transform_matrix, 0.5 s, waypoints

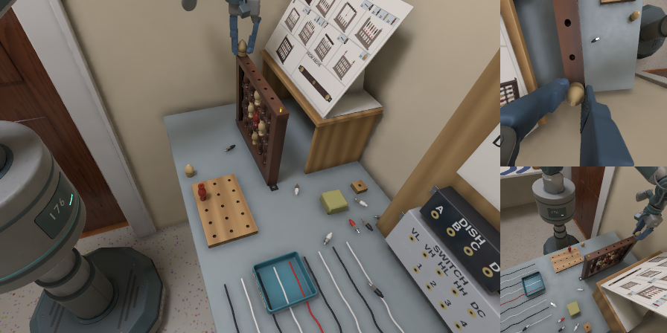R 614 412 292, 0 -1 -100, -100 9 0, 26. Camera 591 -421 690, 6 67 -74, 100 -6 4
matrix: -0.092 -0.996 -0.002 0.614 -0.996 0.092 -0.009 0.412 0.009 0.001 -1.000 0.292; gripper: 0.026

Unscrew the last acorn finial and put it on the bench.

matrix: 0.652 -0.758 -0.006 0.619 -0.758 -0.652 -0.005 0.402 0.000 0.008 -1.000 0.293; gripper: 0.000
